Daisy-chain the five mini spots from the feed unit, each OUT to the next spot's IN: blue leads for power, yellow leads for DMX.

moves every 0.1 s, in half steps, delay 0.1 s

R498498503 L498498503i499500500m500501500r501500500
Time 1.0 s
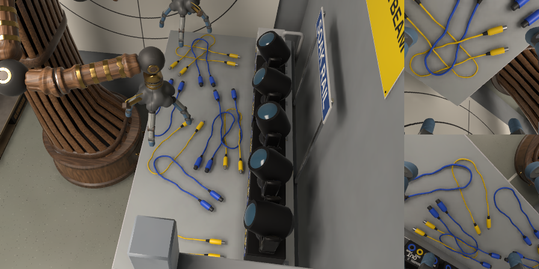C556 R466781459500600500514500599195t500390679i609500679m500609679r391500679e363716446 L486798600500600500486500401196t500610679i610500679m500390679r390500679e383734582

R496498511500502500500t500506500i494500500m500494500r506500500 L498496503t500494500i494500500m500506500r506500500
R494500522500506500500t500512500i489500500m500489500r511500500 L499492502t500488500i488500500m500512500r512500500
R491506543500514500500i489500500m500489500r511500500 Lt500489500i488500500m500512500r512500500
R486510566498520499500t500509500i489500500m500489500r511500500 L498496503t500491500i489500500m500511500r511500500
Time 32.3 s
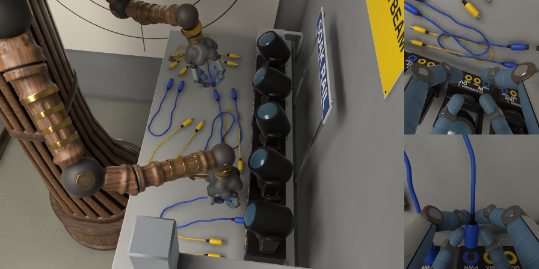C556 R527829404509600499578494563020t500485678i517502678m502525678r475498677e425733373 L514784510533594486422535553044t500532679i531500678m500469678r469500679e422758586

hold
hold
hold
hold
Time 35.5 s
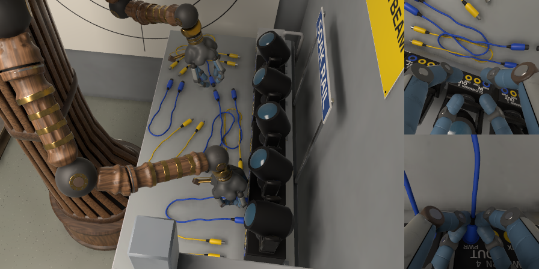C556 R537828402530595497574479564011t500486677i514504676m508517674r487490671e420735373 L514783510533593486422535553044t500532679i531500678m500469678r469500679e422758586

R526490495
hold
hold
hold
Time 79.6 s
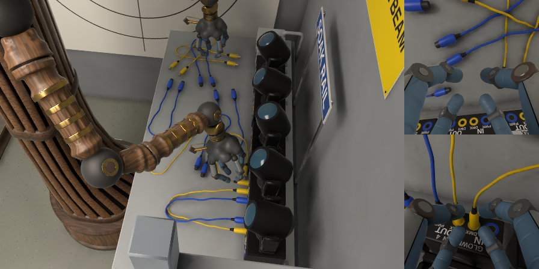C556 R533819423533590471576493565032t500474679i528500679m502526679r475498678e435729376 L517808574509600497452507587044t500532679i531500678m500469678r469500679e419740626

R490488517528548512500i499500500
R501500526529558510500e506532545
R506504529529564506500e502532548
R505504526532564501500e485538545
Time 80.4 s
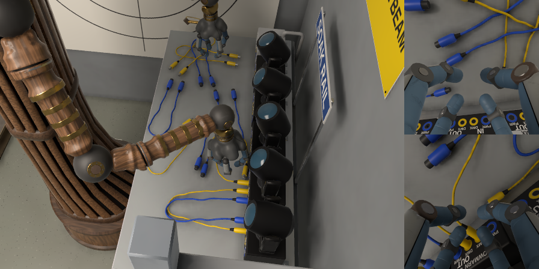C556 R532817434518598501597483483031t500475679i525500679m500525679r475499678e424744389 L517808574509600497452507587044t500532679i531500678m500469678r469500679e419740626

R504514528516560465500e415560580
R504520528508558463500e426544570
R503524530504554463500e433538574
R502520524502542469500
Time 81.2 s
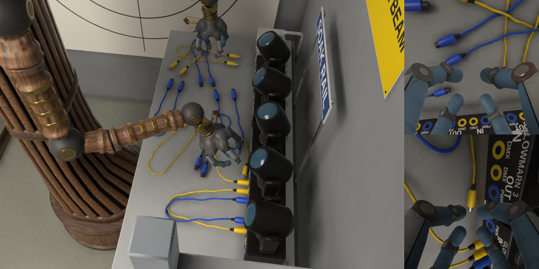C556 R535823444555583491550459424031t500475679i525500679m500525679r475499678e397761416 L517808574509600497452507587044t500532679i531500678m500469678r469500679e419740626

hold
hold
hold
R496500500
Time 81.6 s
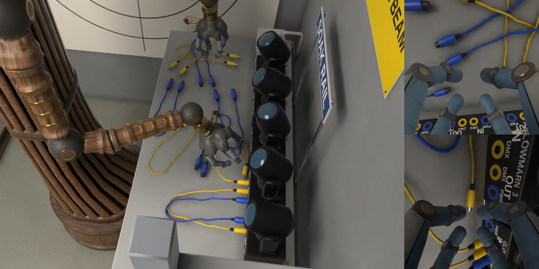C556 R535823443555583490550458424031t500475679i525500679m500525679r475499678e397761416 L517808574509600497452507587044t500532679i531500678m500469678r469500679e419740626

hold
hold
R503510499t500502500i498500500m500498500r501501500
R512524500t500502499i497500499m500497499r502501499
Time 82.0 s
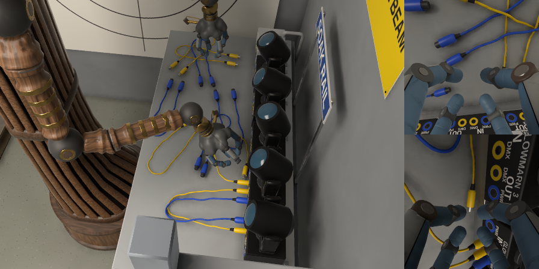C556 R535823444555583490550458424031t500475679i525500679m500525679r475499678e397761416 L517808574509600497452507587044t500532679i531500678m500469678r469500679e419740626

R519536504501500498500t500505498i492500497m500493497r507500497
R524544507502502497500t500501500i499500500m499500500r500500501
R525546505t500503499i496500498m500496498r503500499
R524544503501502498500t500499501i502500502m500502502r497500502
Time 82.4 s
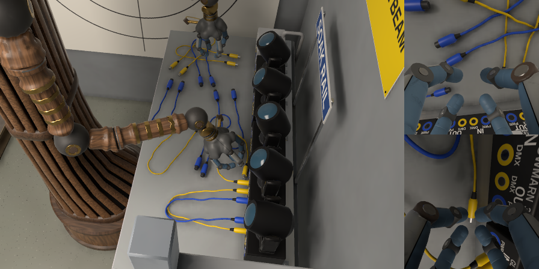C556 R540832445556582491549458423023t500478678i521500678m500521677r478500678e400762421 L517808574509600497452507587044t500532679i531500678m500469678r469500679e419740626

R523534500t500501500i499500500m500499500r501500500
R520526498501500498500t500504498i494500497m500495497r506500497
R515518495t500499501i501500501m500501501r500500501
R509514496t500498501r499500501
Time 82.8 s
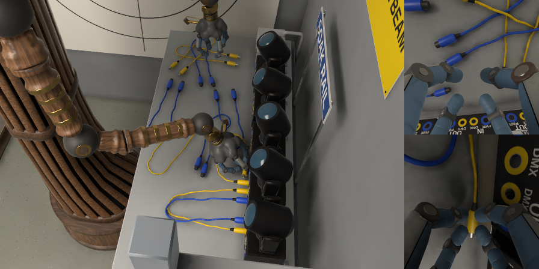C556 R545840445556582490548458423019t500481677i518500677m500519676r480500677e408760419 L517808574509600497452507587044t500532679i531500678m500469678r469500679e419740626

R507510497
R505506496i506502502
R505506496t500504500i500502502r504500500
Ri499502502
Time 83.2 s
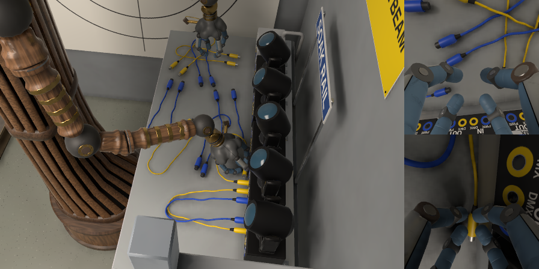C556 R546841445557582490548458423023t500478679i517498677m500521678r478500679e411759418 L516808574509600497452507587044t500532679i531500678m500469678r469500679e419740626

Rt500504500r505500500
Rt500505500i497502501r505500500
Ri497502501r500501500
Rt500505500i497502501
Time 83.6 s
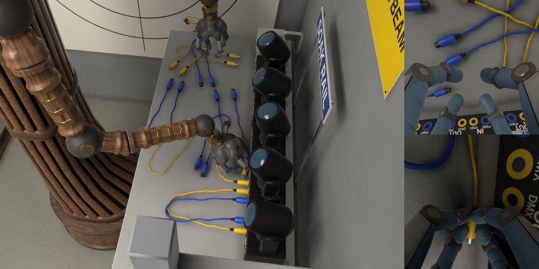C556 R547841446557581490547458423017t500484679i514498678m500521679r482499680e411759418 L517808574509600497452507587044t500532679i531500678m500469678r469500679e419740626

Rt500505500i496501500r499501499
Rt500505500i495501500
Rt500505500i494500500
Rt500506499i494500499
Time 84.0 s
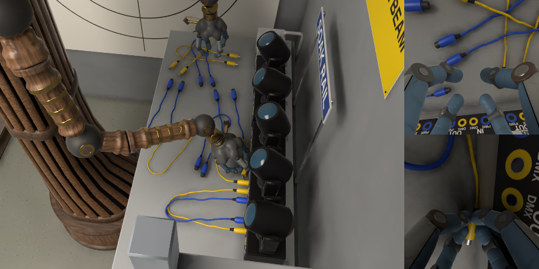C556 R547841446557581490547458423012t500489680i511501680m500521679r481499679e411759418 L517808574509600497452507587044t500532679i531500678m500469678r469500679e419740626

Rt500503497i495499496m500496498r505501498
Rt500503497i495499496
hold
hold
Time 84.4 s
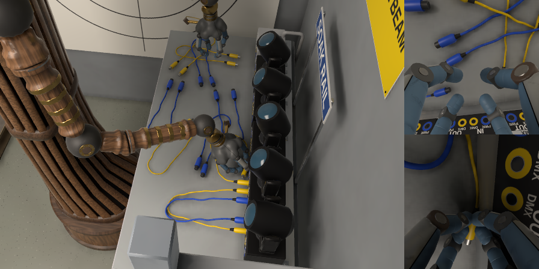C556 R547841445557581490547457423010t500490679i510502679m501519678r483498678e411759418 L517808574509600497452507587044t500532679i531500678m500469678r469500679e419740626

hold
R496504495e507496488
R490504497e503496490
R485504498501500505500t500502499i496499498e503498495
R479502499503502511500
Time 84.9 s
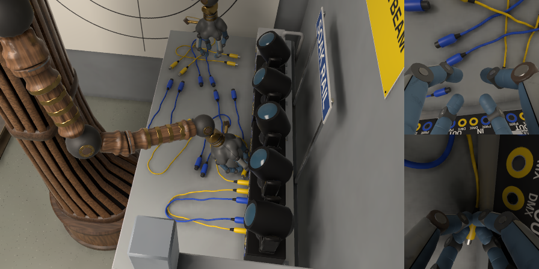C556 R547841445557581490547457423010t500490679i511502679m502520678r484499678e411759417 L517808574509600497452507587044t500532679i531500678m500469678r469500679e419740626

R475502499504504521500i496499497
R475502499504506528500
R477502500506506534500
R478504501508506537500
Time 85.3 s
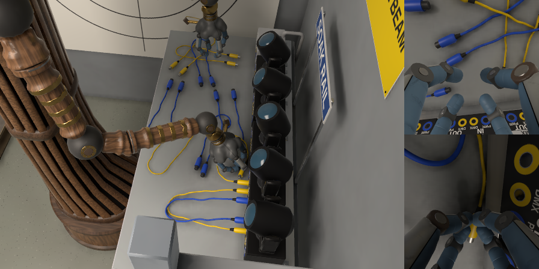C556 R542841445546588490550465421009t500490678i511502679m504519677r484500678e414757415 L517808574509600497452507587044t500532679i531500678m500469678r469500679e419740626

R482500499508506537500t500501499
R481494500507506535500
R483492501505506526500t500502500i498499501m500500502r501500501
R487494502503504518500i497499501m500499502r502500502
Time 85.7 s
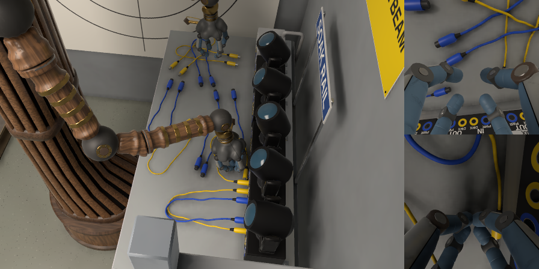C556 R538842446521597493553483417008t500490678i511503678m500518677r484500677e427752412 L517808574508600497452507587044t500532679i531500678m500469678r469500679e419740626

R493496500504500509500r503500501e527484493
Rm500496500r505500500
Rm500495500r506500500
Rt500503499m500494499r506500499
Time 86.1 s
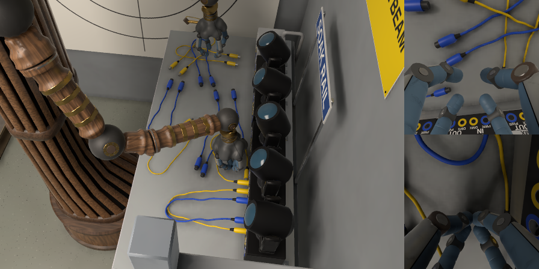C556 R536841446513599495553489416007t500490679i511503681m500517679r486500680e432750411 L517808574509600497452507587044t500532679i531500678m500469678r469500679e419740626

Rm500494499r508500499
Rm500493499
R498500496
Rm501492499
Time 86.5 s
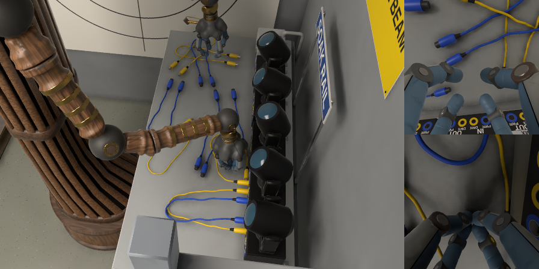C556 R536841446513599495553489416004t500490680i511502681m499514680r488500682e432750411 L517808574509600497452507587044t500532679i531500678m500469678r469500679e419740626

Rt500504497i494500496m501494496r509500495
Rt500505496i492500495m501493495r511500494
Rm501493495r511501494
Rt500505497r510501495
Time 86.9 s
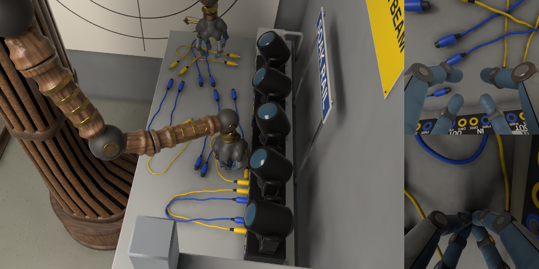C556 R536841446513599495553489416003t500489680i511501680m499512680r489500681e432750411 L517808574509600497452507587044t500532679i531500678m500469678r469500679e419740626

R499492506t500501498i496500497m500497497r505501496
R500482516501502503500t500492500i506500499m500505499r495501498
R502470532501502505500t500485499i514500499m500512499r487501498
R504458549505502508500t500485500i515500500m500512500r486501499
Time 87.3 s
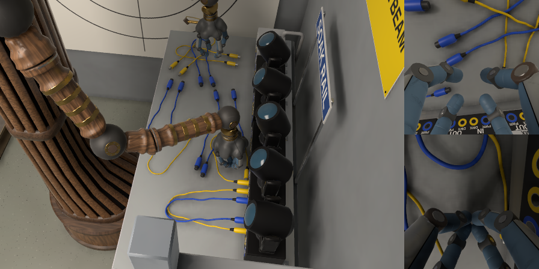C556 R536839449512599495553490416009t500486679i513501679m499514679r487500680e433749411 L517808574509600497452507587044t500532679i531500678m500469678r469500679e419740626

R504460563504502509500t500491500
R505468573504504509500r494500500e556474524
R506476580506506510500i502499500m501502500r498500500e560472531
R505482582503506511500t500501500i500499500e559472542
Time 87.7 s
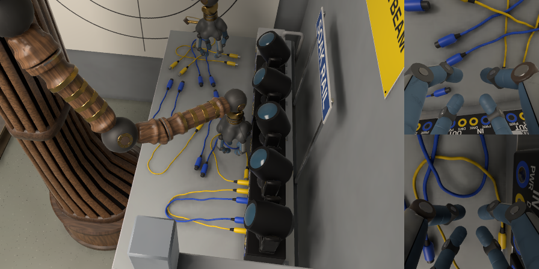C556 R538831464505600498551496414032t500473679i526501679m499525679r475501679e441745415 L517808574509600497452507587044t500532679i531500678m500469678r469500679e419740626

R504492579502504508500e551476547
R504498572e539478544
R501500554t500501500i499500500r501499500e526484534
R500500535e519490523
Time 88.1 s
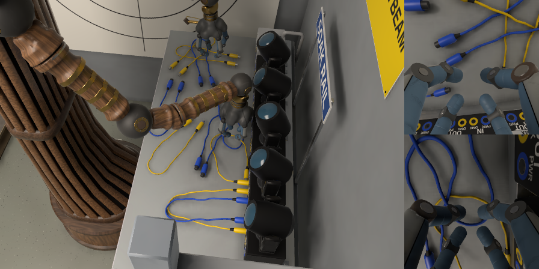C556 R539830481500600499549499413031t500474679i526500679m500525679r475501679e452741424 L517808574509600497452507587044t500532679i531500678m500469678r469500679e419740626

R497500517e511494513
hold
hold
hold
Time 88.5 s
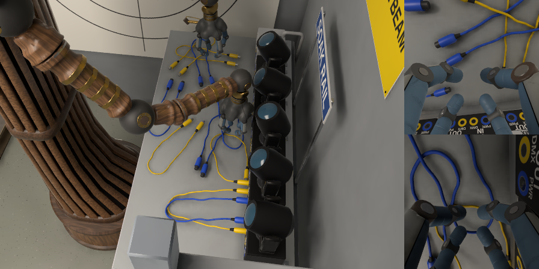C556 R539830485500600499549499413030t500475679i525500679m500525679r475500679e454739427 L517808574509600497452507587044t500532679i531500678m500469678r469500679e419740626

R501512498
R503526495
R503538495
R503544495
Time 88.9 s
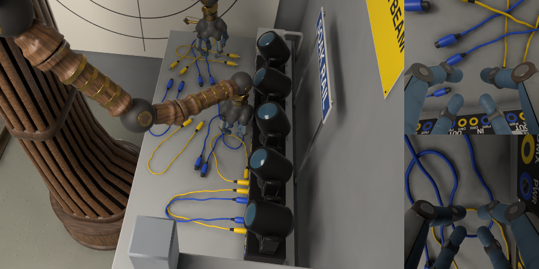C556 R540834484500600499549499413030t500475679i525500679m500525679r475500679e454739429 L517808574509600497452507587044t500532679i531500678m500469678r469500679e419740626

R502540497
R500532496
R499520497
R497510498t500503500i496500500m500497500r503500500
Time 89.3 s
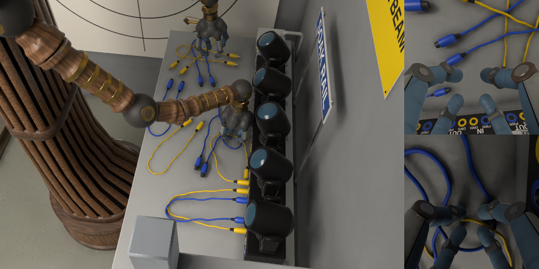C556 R541843484500600499549500413030t500475679i524500679m500525679r475500679e456738433 L517808574509600497452507587044t500532679i531500678m500469678r469500679e419740626

Rt500504500i495500500m500495500r505500500
Rt500504500
Rt500505500i495500500m500495500r505500500
Rt500504500i495500500m500495500r505500500
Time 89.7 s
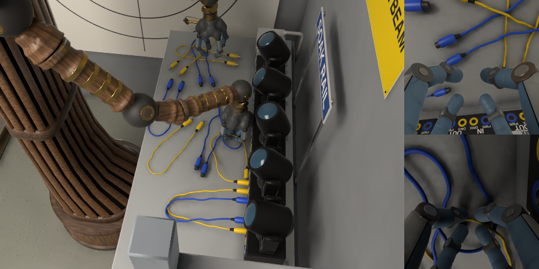C556 R541843484500600500549500413022t500480678i520500679m500521679r480500679e456738433 L517808574509600497452507587044t500532679i531500678m500469678r469500679e419740626

Rt500504500m500495500r505500500
Rt500504500i495500500m500495500r505500500
Rt500504500i495500500m500495500r505500500
Rt500504500m500495500r505500500
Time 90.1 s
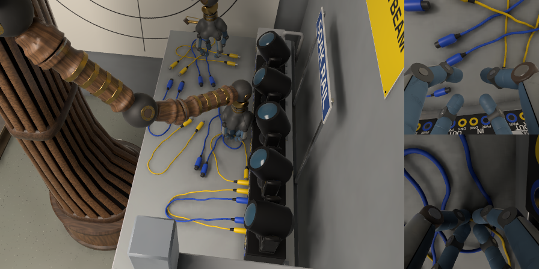C556 R541843484500600499549499413012t500485679i515500679m500516679r486500679e456738433 L517808574509600497452507587044t500532679i531500678m500469678r469500679e419740626

Rt500504500i495500500m501495500r505500500
Rt500505500i494501500m501494500r505500500
Rt500506499i494501499m501493499r506500499
Rt500507499i492501500m501492498r508500501
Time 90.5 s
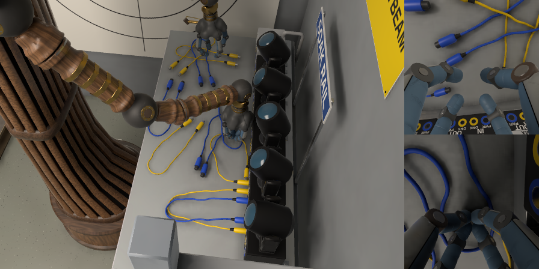C556 R541842484501600499549499413007t500487680i512499680m499514681r489500680e456738433 L517808574509600497452507587044t500532679i531500678m500469678r469500679e419740626

Rt500507499i491501500m501496498r509500500
Rt500507499i496501498r509500499
Rt500510498
Rt500510495i488500495m500487494r512499495
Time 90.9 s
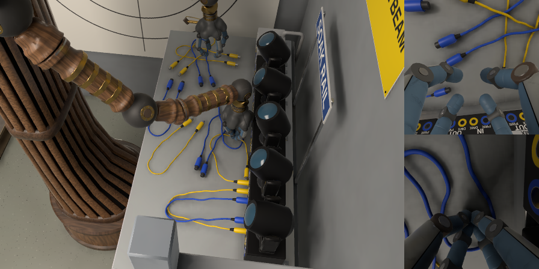C556 R541842484501600500549499413006t500489682i510500683m500515681r492501683e456738433 L517808574509600497452507587044t500532679i531500678m500469678r469500679e419740626

Rt500513492i480499492m500480491r518499491
Rt500516489i475499488m500476487r523498487
Rt500517490i477499488
Rm500477487r523499488
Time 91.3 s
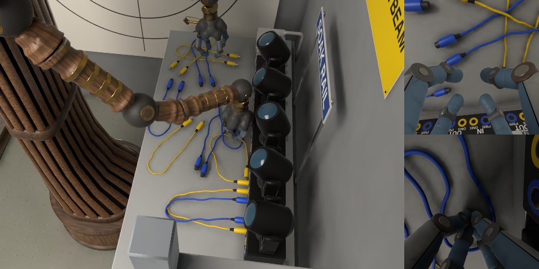C556 R541842484501600500549499413004t500489682i508500683m500513682r493501682e456738433 L517808574509600497452507587044t500532679i531500678m500469678r469500679e419740626

R485512498m500478487
R477510500i477500488
R460510504
R445510507e470522487
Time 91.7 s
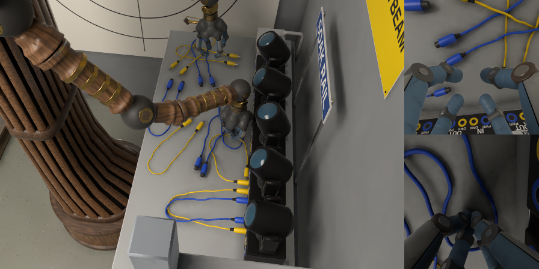C556 R539842484501600500549499413005t500489682i508501683m501513682r493501682e454739432 L517808574509600497452507587044t500532679i531500678m500469678r469500679e419740626

R438510507
R435510508
R437510509
R438510510
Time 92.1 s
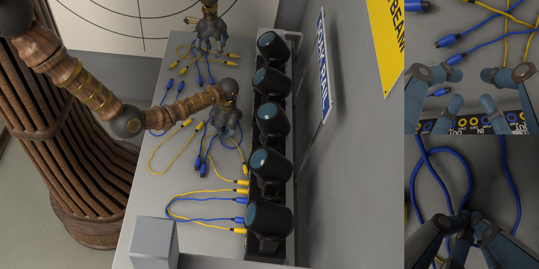C556 R528842486501600500549499413005t500489682i508501683m501513682r493501682e445746428 L517808574509600497452507587044t500532679i531500678m500469678r469500679e419740626

R441510509
R444508508
R455508506e478512498
R467510504e489504498
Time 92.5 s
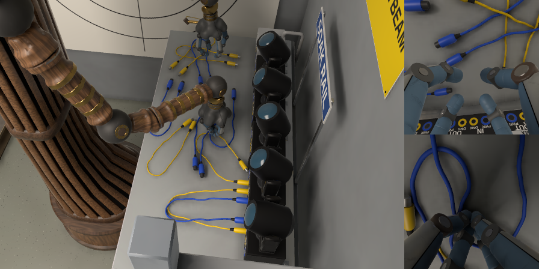C556 R518842488501600500549499413004t500489682i508501683m501513682r493501682e435751427 L517808574509600497452507587044t500532679i531500678m500469678r469500679e419740626

R478510501
hold
hold
hold
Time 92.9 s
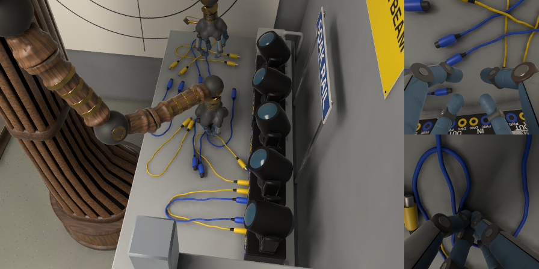C556 R516842488501600500549499413004t500489682i508501683m501513682r493501682e433752426 L517808574509600497452507587044t500532679i531500678m500469678r469500679e419740626

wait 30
R487510506
R483510513
R477508523501500503500m499477487
R474508529
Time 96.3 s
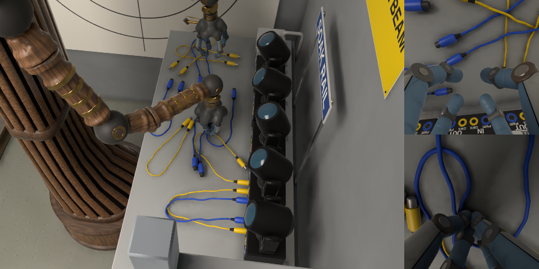C556 R514842490501600499549499413004t500489682i508501683m501513682r493501682e433753427 L517808574509600497452507587044t500532679i531500678m500469678r469500679e419740626

R477508526
R481508521i478499488m499477487
R487504513t500510493i485499492m499484490r514499493
R492496505t500508495i492499494m499488494r506499495
